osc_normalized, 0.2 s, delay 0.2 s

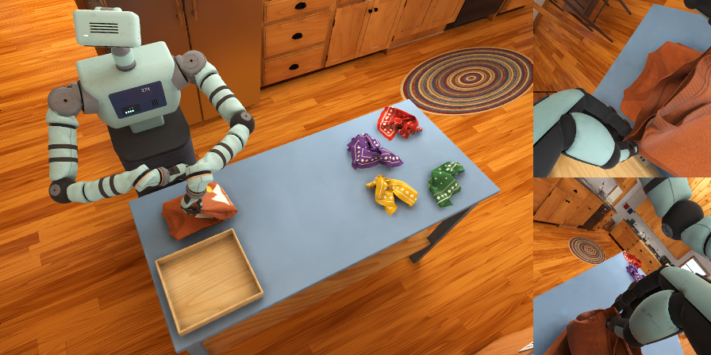R 372 69 991, -5 36 -93, -13 92 36, 0, tips 14 36 102, 18 49 105, 4 48 104. L 523 59 1002, 9 35 -93, 8 93 36, 0, tips 12 -34 104, 18 -46 105, 3 -45 104. Base. Camera 1168 -17 2098, -50 26 -82, 43 90 3

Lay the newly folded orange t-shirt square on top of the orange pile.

[-0.005, -0.072, -0.047, 0.057, 0.009, 0.001, 0.99, 0.000, 0.000, 0.000, 0.000, 0.000, 0.000, 0.000, 0.000, 0.000, -0.001, -0.079, -0.056, 0.057, 0.001, -0.001, 1.00, 0.000, 0.000, 0.000, 0.000, 0.000, 0.000, 0.000, 0.000, 0.000, 0.000, 0.000, 0.000]
